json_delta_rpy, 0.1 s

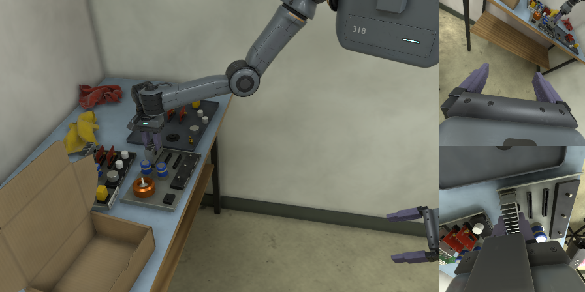R 400 -628 77, 0 0 -100, -39 92 0, 29. L 380 209 155, 29 -80 -52, -83 -48 29, 94. Base. Camera 1125 301 921, -61 -52 -60, -63 78 -4

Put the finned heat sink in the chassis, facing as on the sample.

{"right": {"position": {"x": 0.3, "y": -0.2, "z": -1.2}, "grip": 0.00}}
